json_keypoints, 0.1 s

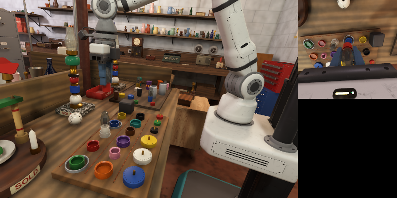R 515 327 202, 0 -1 -100, 18 -98 0, 28. Camera 167 747 340, 37 -86 -35, -90 -42 9
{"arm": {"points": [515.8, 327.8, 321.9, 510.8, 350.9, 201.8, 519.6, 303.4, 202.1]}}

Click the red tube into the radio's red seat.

{"arm": {"points": [494.1, 378.7, 320.7, 491.5, 388.6, 200.7, 495.2, 368.5, 200.7]}}
